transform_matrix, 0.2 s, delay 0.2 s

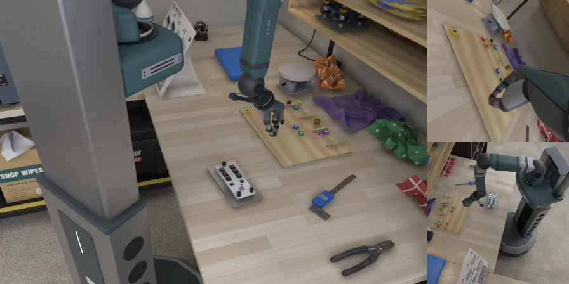R 495 -152 64, -2 -16 -99, 99 -13 0, 0, tips 16 36 124, 17 58 126, 7 45 63. Base. Camera -430 -616 761, 64 49 -59, 62 -79 2
matrix: 0.134 0.991 -0.018 0.495 0.977 -0.135 -0.164 -0.152 -0.165 0.004 -0.986 0.064; gripper: 0.000; thumb: 0.016 0.036 0.124; index: 0.017 0.058 0.126; middle: 0.007 0.045 0.063
base: 0.000 0.000 0.000

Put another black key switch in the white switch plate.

matrix: 0.250 0.967 -0.047 0.390 0.952 -0.255 -0.169 -0.168 -0.176 -0.003 -0.984 0.062; thumb: 0.017 0.046 0.121; index: 0.018 0.046 0.122
